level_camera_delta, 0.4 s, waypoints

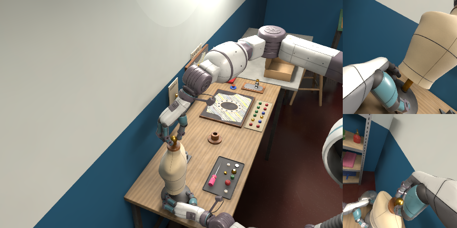R -21 778 854, 1 100 0, -91 1 -41, 20, tips 22 35 153, 34 75 155, 9 77 154. L -11 1107 826, -27 37 89, 96 14 23, 79, tips 24 -9 154, 30 -109 155, 8 -109 155. Base. Camera 1919, -2 61 79, 100 4 0

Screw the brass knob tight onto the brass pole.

R499502502501578501486t501515496i498490497m500492497 L500504500499500499502t497502500i500500500m498500499 B500500500
